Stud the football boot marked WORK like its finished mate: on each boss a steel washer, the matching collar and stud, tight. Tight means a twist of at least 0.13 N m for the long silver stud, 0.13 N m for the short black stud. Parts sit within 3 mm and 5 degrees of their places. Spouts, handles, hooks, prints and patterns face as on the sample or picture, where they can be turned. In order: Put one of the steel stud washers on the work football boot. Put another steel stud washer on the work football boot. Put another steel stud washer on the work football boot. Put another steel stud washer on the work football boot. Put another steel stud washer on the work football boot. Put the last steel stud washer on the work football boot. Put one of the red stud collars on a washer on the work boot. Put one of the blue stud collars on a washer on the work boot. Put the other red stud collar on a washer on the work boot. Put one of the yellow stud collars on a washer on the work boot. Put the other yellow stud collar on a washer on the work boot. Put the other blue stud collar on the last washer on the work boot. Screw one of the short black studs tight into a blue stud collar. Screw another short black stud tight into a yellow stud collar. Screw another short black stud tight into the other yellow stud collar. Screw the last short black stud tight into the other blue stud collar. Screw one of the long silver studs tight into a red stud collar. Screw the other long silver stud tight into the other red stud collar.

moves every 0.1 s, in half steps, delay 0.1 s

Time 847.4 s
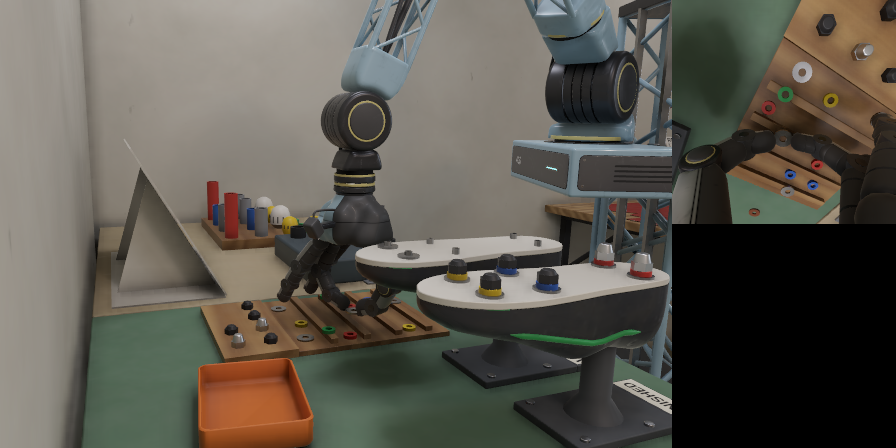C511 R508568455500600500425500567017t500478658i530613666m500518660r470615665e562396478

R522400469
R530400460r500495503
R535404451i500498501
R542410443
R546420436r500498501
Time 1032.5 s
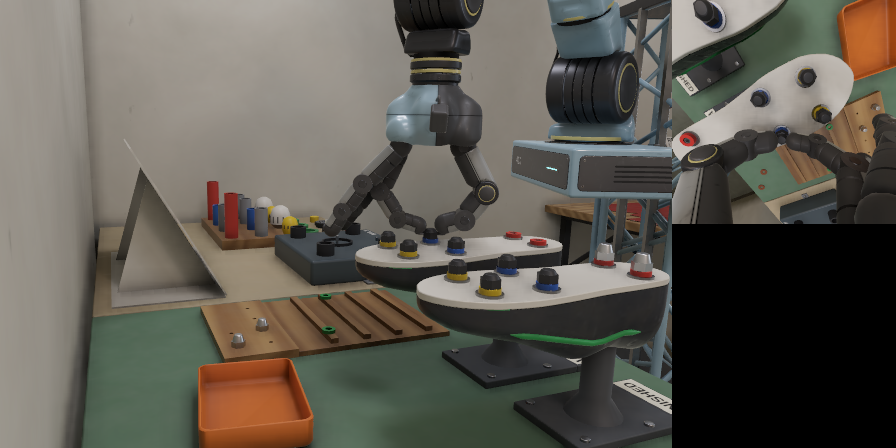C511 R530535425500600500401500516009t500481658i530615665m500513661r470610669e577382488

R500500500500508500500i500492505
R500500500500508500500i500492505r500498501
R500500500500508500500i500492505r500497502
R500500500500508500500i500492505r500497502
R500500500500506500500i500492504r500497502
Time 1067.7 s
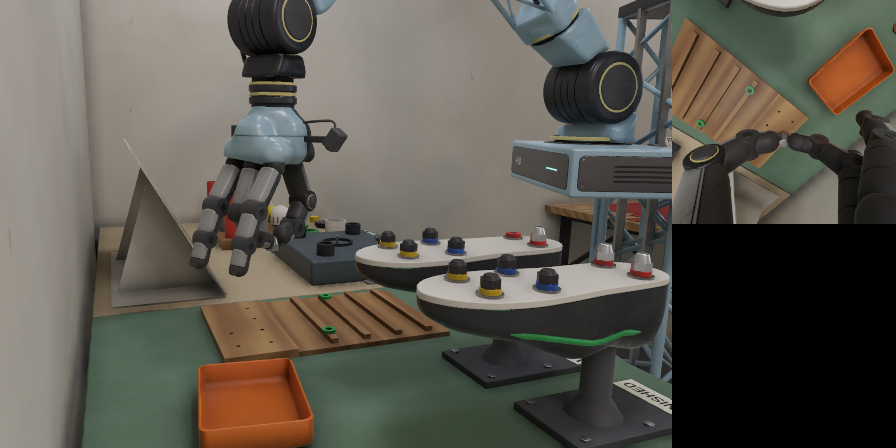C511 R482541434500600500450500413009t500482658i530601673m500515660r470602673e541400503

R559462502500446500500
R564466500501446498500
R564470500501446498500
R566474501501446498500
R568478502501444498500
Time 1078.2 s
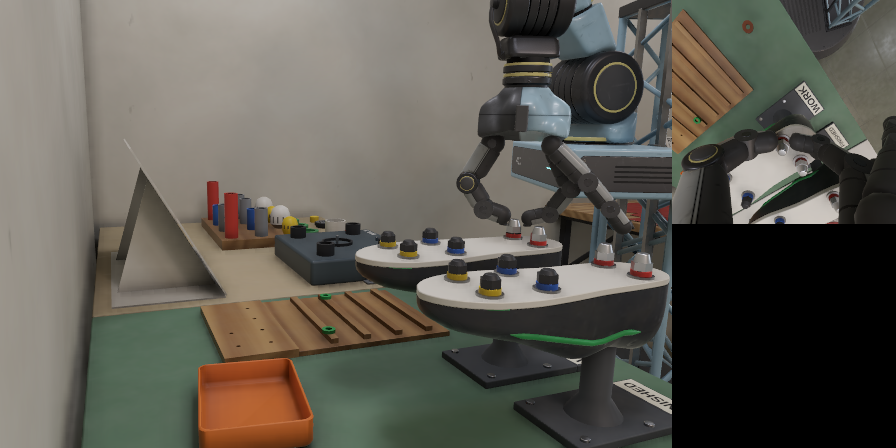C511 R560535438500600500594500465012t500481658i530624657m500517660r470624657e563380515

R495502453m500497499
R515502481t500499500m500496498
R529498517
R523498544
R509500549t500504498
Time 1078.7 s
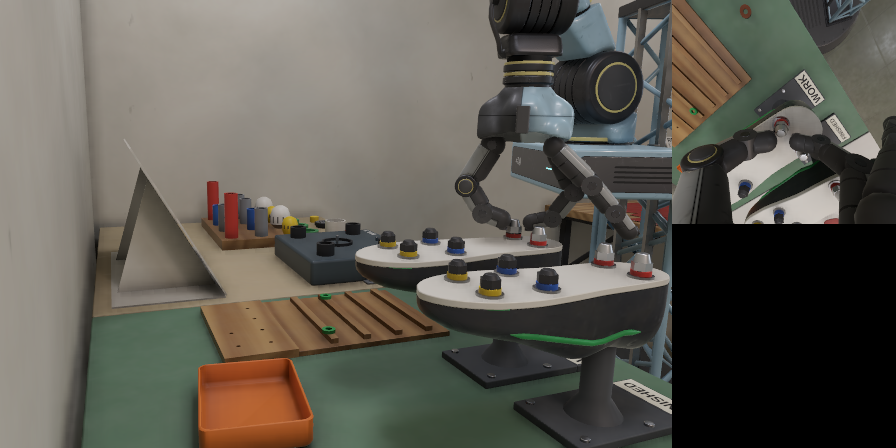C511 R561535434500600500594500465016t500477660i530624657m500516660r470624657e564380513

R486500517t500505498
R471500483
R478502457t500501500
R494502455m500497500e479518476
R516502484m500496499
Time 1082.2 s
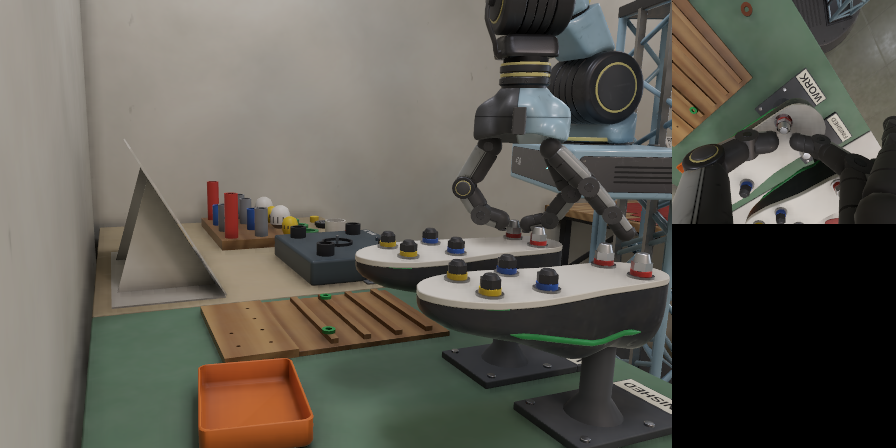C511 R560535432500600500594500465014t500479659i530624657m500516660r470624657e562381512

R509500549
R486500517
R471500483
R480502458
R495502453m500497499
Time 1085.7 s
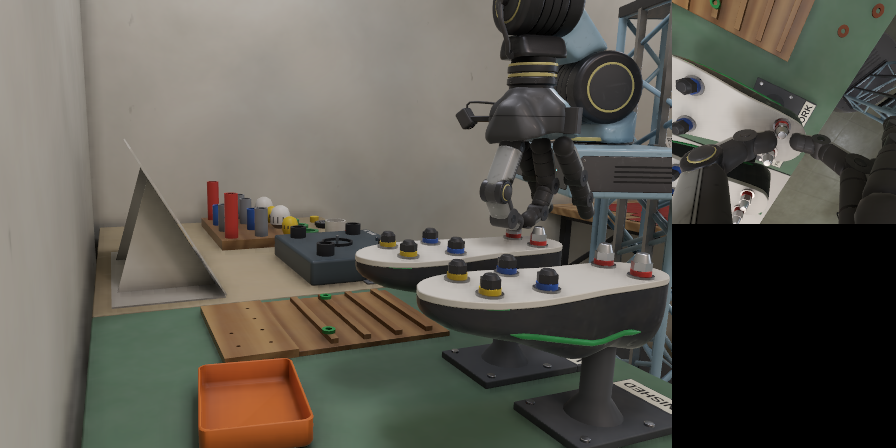C511 R561535434500600500569500573014t500479658i530624657m500517660r470624657e546391521

R491502511500436500500m500498500
R491502508500460500500t500501500m500495500
hold
R499500502m500495500
Rm500495500
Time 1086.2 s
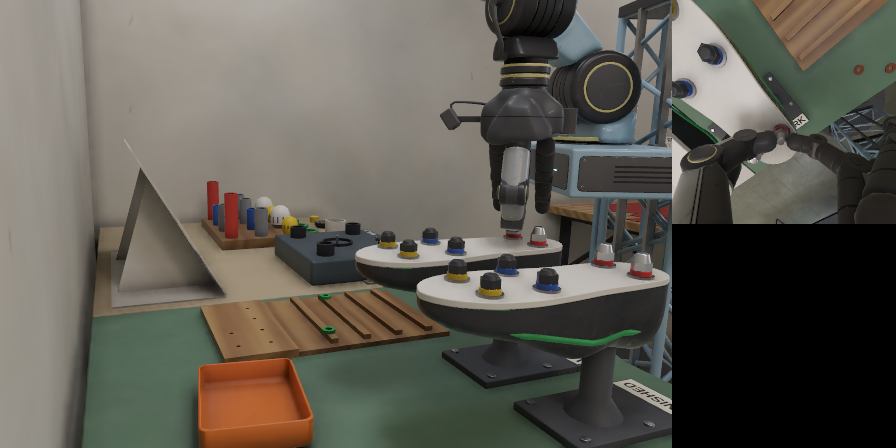C511 R560535436500600500537500593009t500479659i530624657m500512660r470624657e539396526

Rm500498500
Rt500506497i500498502m500493496r500497502
Rt500511493i500493506m500485490r500493506
R499500502500502500500t500515491i500493506m500479485r500493506
R499500502500504500500i500492506r500492506
R499500502500506500500t500516491i500492506m500478485r500492506
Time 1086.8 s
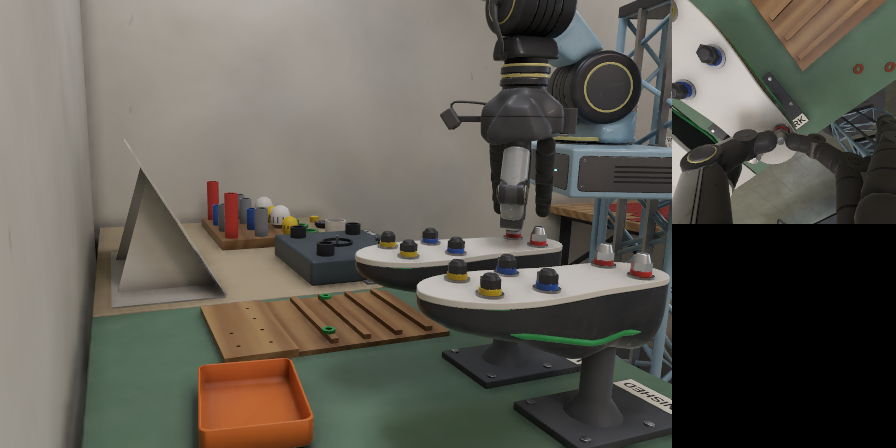C511 R560535436500600500539500592009t500479659i530617663m500512661r470617663e539396526

R499500502500508500500i500492506r500492506
R499500502500508500500i500492505r500492505
R499500502501508498500i500492505r500492505
R499500502501512498500i500492505r500492505
R499500502500518500500i500492505r500492505e505496496
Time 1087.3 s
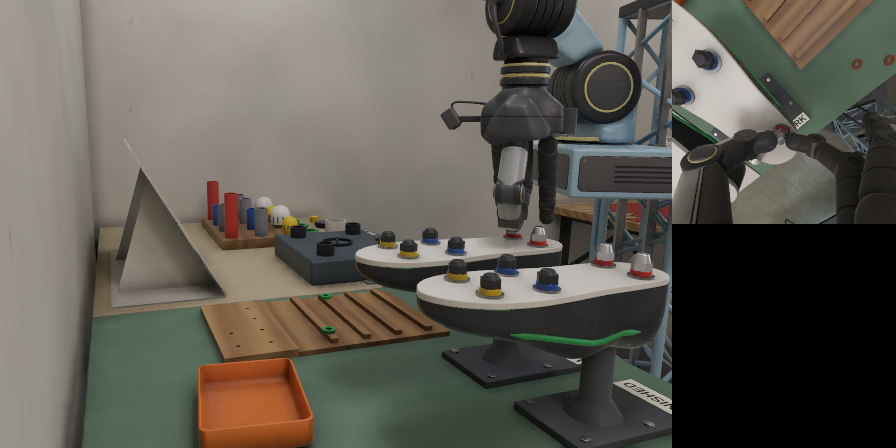C511 R560535436500600500545500589009t500480659i530605671m500512661r470605671e540395525

R499500502502526501500i500492504r500492504
R499500502500532500500
R499500502500534500500
R499500502500536500500i500497501r500497501
R499500502500536500500
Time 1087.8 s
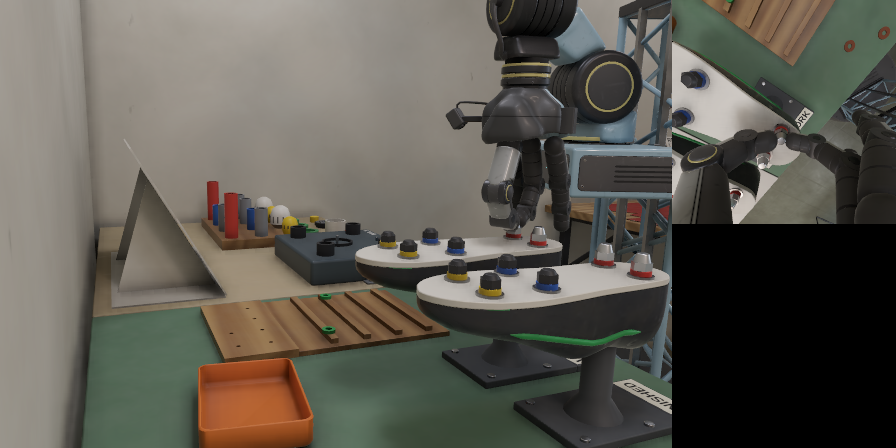C511 R560535436500600500567500574009t500480659i530597675m500512661r470596676e544392523

R499500502500534500500
R498500503500534500500
R498500503500534500500
R498500503502526501500
R498500503502518501500
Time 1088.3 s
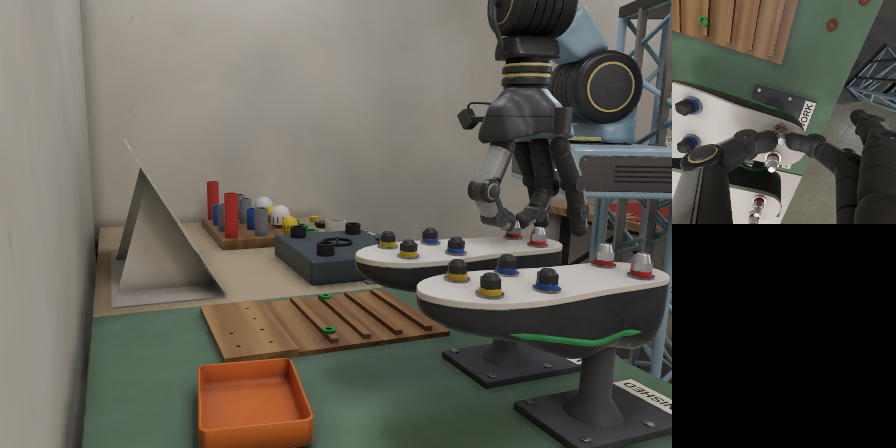C511 R560535435500600500585500553009t500480659i530595676m500512661r470595676e549389521

R498500503500514500500
R498500503500514500500
R498500503500514500500
R498500503500512500500
R500500500500498500500
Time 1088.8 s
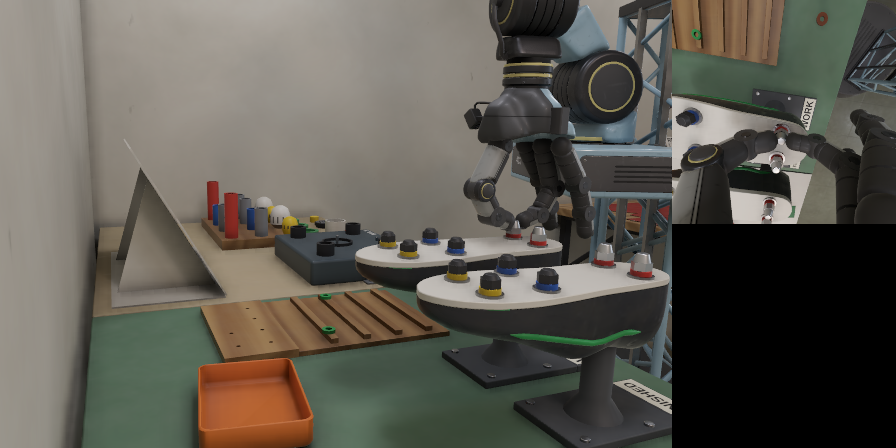C511 R560535435500600500590500544009t500480659i530595676m500512661r470595676e550387520

hold
hold
R499500502500502500500
hold
Rt500513493m500480487
Rt500506497m500491495
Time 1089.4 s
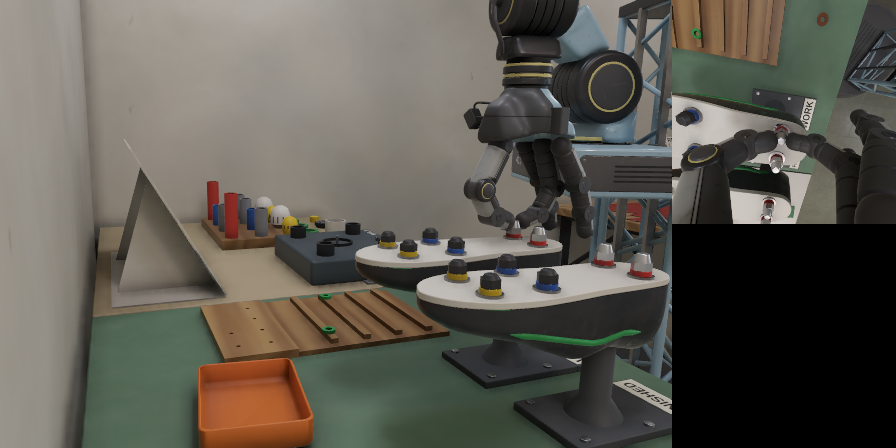C511 R560535435500600500589500546009t500480659i530595676m500512661r470595676e550388520

Rt500499500m500499500
Rm500501500
Rt500499500
Rt500498500m500502500
Rt500497500m500503500
Rt500495500m500505500
Rt500498500i500511494m500506500r500511494
Rt500501499i500517491m500504499r500517491
R500498500t500503499i500517490r500517490
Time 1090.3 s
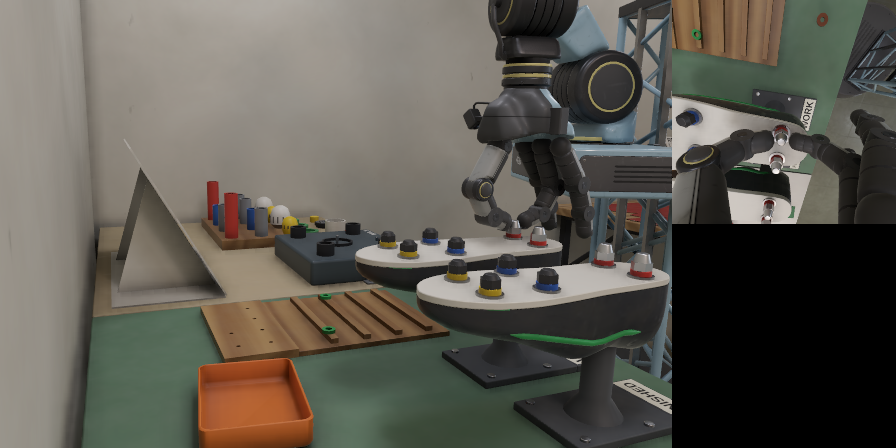C511 R560535436500600500589500546019t500476659i530600673m500518661r470600673e550388520

R500486500t500503499i500516490m500500499r500515490
R500472500t500501500i500514490m500501500r500513490
R498448499t500496500i500510492m500505500r500510492
R496428495t500493500m500508500r500507494
R491414492t500490500i500503497m500510500r500504497
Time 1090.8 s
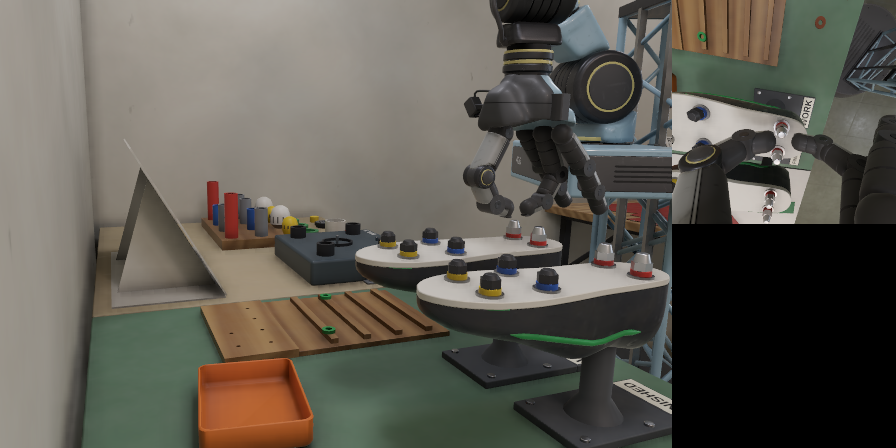C511 R560527435500600500589500546022t500476658i530622660m500521660r470621659e555384525

R487408490t500489501i500504496m500511500
R482418487t500488504m500512504
R484434488t500488509i500505496m500512509
R485456489t500487514i500503497m500510513
R491472492t500490513i500503497m500509512
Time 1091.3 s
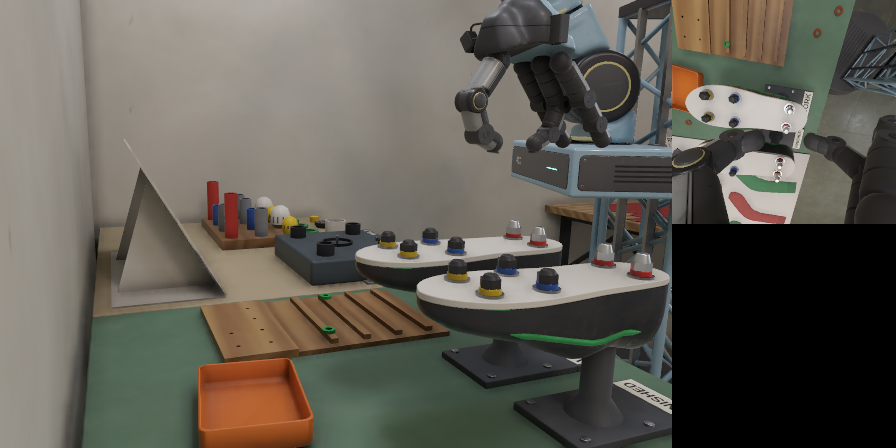C511 R556507432500600500589500546056t500460664i530623658m500539667r470625657e561379532

R495486497t500494508i500501499
Rt500496504
Rt500500501m500500501
hold
Rt500502499
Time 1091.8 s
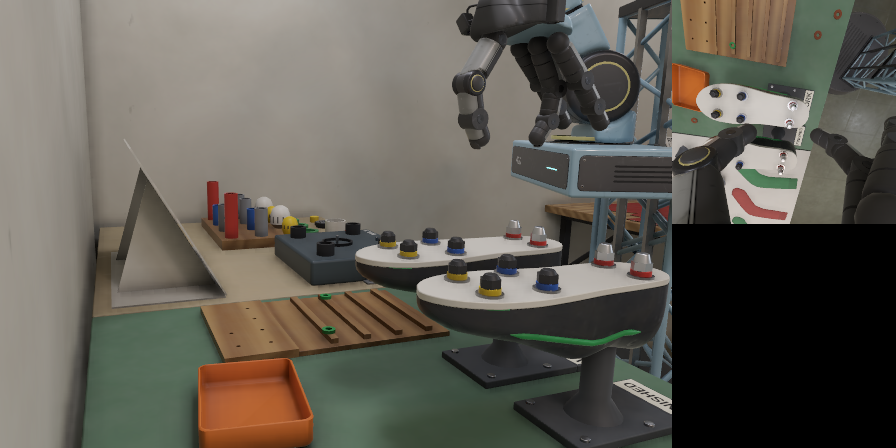C511 R555504432500600500589500546072t500450676i530625657m500546676r470625657e561379532

hold
hold
hold
hold
hold
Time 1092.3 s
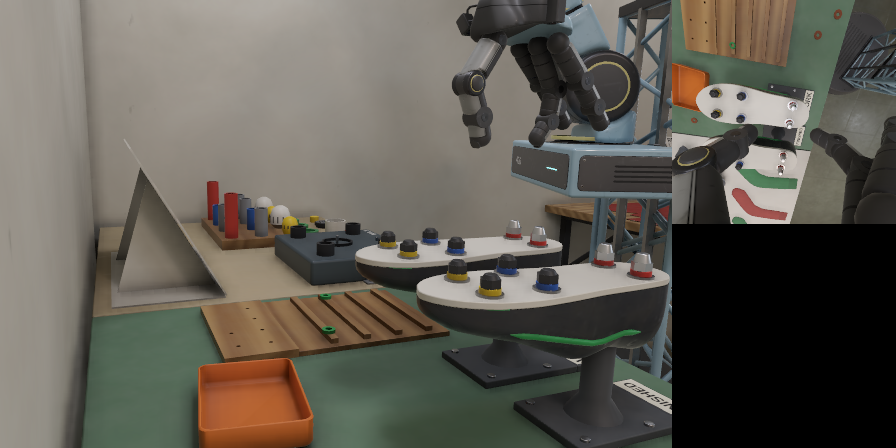C511 R555504432500600500589500546070t500453675i530625657m500546677r470625657e561379532

hold
hold
hold
hold
hold
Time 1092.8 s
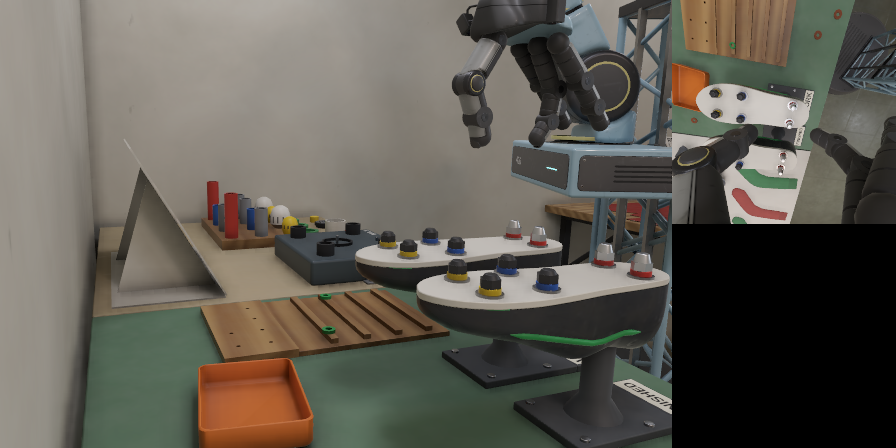C511 R555504432500600500589500546070t500453675i530625657m500546677r470625657e561379532

done
